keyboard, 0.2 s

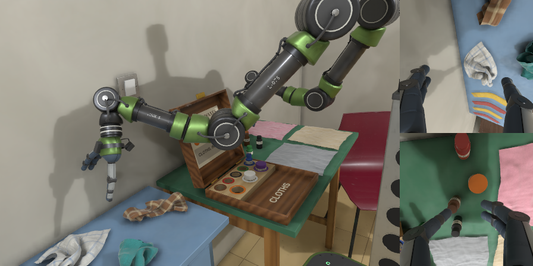R 205 479 1352, 0 100 0, 62 0 78, 53, tips 0 -36 146, 12 34 147, -12 34 147. L -340 384 720, -48 88 0, 62 33 -71, 126, tips 0 75 145, 12 -74 147, -12 -74 147. Base. Camera 1357, -3 34 94, 100 10 0

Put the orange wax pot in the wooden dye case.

R> a5 f10 w19
